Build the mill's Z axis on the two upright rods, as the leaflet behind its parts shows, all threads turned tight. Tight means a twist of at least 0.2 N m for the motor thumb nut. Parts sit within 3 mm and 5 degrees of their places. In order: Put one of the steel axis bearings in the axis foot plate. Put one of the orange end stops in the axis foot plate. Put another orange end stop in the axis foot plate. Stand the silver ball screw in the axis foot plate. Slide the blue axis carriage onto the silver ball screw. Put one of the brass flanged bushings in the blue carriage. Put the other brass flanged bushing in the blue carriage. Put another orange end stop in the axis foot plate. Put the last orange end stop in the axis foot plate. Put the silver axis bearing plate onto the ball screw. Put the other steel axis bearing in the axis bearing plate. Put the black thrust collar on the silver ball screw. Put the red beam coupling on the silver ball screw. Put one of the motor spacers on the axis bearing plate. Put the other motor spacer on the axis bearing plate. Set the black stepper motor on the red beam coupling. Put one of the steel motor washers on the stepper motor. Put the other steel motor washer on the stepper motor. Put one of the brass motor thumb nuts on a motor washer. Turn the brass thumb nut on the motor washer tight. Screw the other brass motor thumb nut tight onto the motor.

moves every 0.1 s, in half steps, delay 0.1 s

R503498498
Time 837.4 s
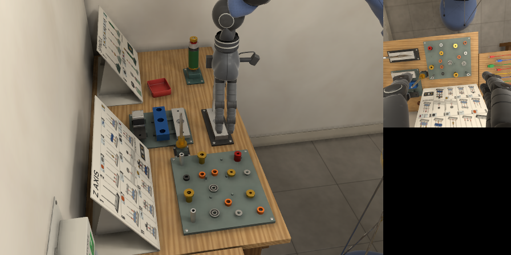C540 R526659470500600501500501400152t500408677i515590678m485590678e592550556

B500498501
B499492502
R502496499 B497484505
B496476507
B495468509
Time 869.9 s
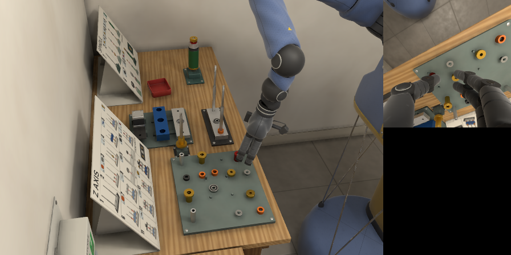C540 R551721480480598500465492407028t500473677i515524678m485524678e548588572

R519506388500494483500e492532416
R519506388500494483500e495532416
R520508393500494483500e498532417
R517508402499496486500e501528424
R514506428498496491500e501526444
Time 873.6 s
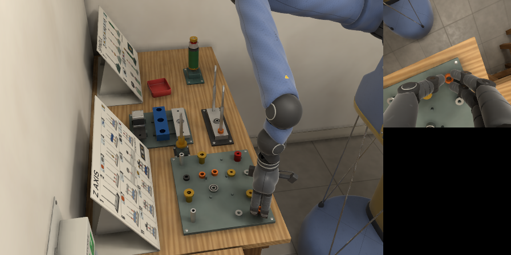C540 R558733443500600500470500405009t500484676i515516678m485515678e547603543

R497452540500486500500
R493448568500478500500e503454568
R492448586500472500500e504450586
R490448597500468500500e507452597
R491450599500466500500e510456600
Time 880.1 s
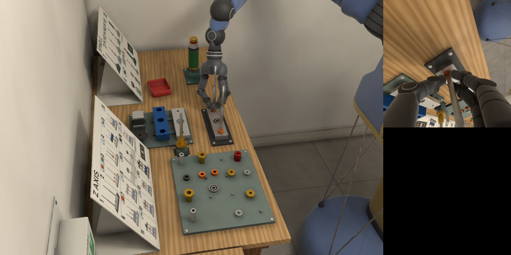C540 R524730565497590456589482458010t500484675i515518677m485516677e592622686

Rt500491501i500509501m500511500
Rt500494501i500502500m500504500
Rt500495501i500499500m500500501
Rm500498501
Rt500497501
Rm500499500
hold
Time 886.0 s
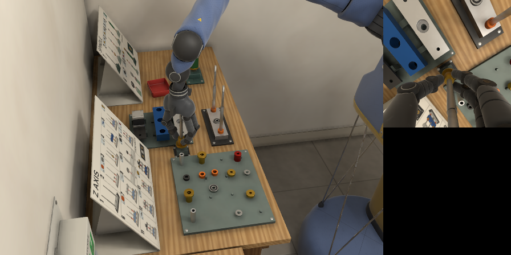C540 R494724512500600500589500454014t500483677i515519679m485520678e546599601

Rt500515492i500487494m500484494
Rt500515493m500486495
Rt500516493i500487495m500486495
hold
Rm500485495
Rt500517493i500487495
hold
Rt500518492i500486495
Rm500484495
Rt500519491m500484494
R502494499i500485494
Rt500520491m500483493
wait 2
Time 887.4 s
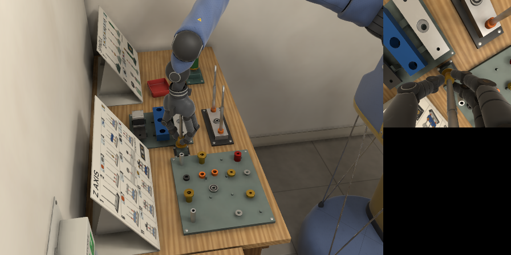C540 R494724512500600500589500454011t500484676i515517678m485517678e546599601

R502480499t500521490i500484493m500482493
R502464499i500483493
R503448500t500522489m500481492e510474500
R508442507e514468505
R518448531
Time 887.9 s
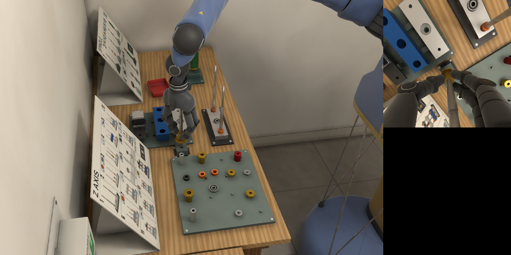C540 R495716512500600500589500454010t500484676i515516677m485517678e548594602

R533460558
R542468581500498500500
R550472590
R553474595e542486596
R553476595502498499500e546486593
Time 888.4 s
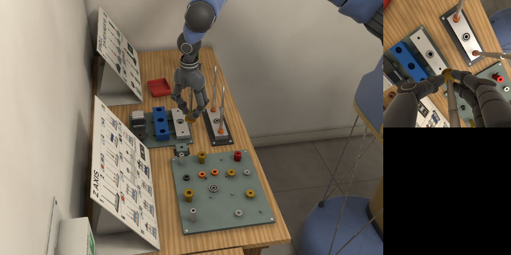C540 R505708533499600499589500455010t500484676i515516677m485517678e557589625

R558476591e548492591
R564484582e547498587
R574504550502498499500e532508563
R580522513e513518538
R563526488e497516510
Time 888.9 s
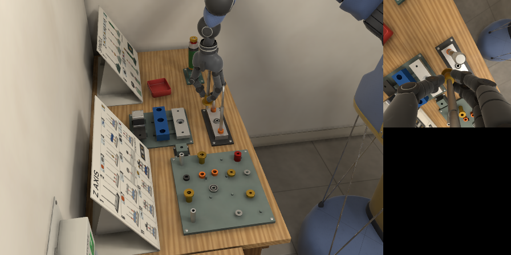C540 R522708550499600500590501457010t500484676i515516677m485517678e567589644

R538518481500498497500e493510498
R516506485e494506495
R508498494e497506500
Re500504503
R503496500
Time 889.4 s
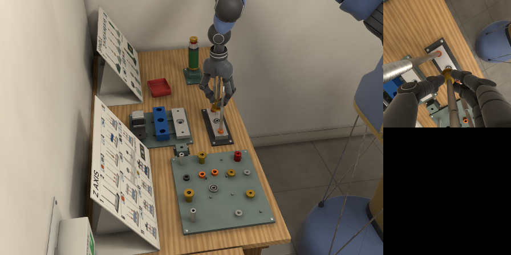C540 R527711548500600500590500457010t500484676i515516677m485517678e566589643

hold
hold
R500496497
hold
hold
R503496498
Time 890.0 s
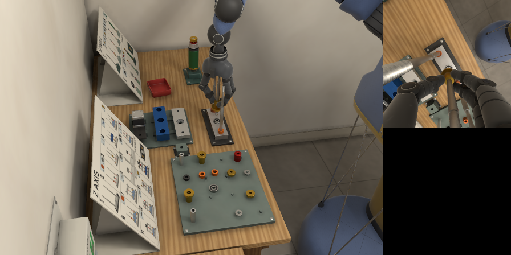C540 R527711548500600500590500457010t500484676i515516677m485517678e566590643

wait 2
R504504499497500500500
R504516499
R504522502496502498500
R504524499
R504520499497500500500
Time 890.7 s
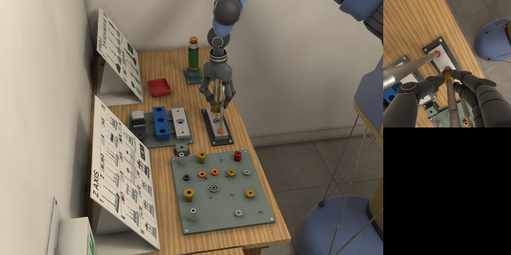C540 R528716548501600498590498457010t500484676i515516677m485517678e566594645

R503516498
R502516499e496512501
R502518499e494510495
R502516499
R502512499t500516493i500487495m500485494
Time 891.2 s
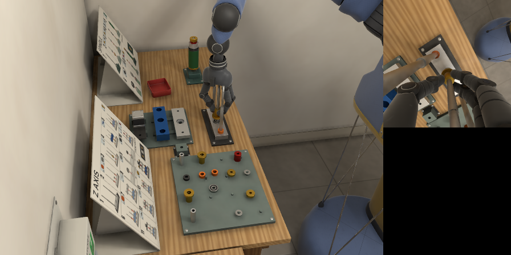C540 R528722548501600497590497457010t500484676i515516677m485517678e564596645

Rt500506498i500496498m500495498
Rt500499500i500501500m500501500
Rt500498500i500502500m500502500
Rt500497500i500503500m500503500
Rt500496500i500504500m500504500
Rt500494500i500505500m500504500
